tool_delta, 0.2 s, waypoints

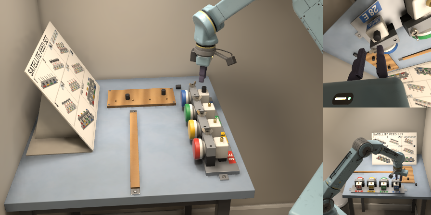R 130 576 1209, -6 100 0, -28 -1 -96, 24. Base. Camera 692, 0 49 87, 100 1 0

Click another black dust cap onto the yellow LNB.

R470452483493479485504 B500500500
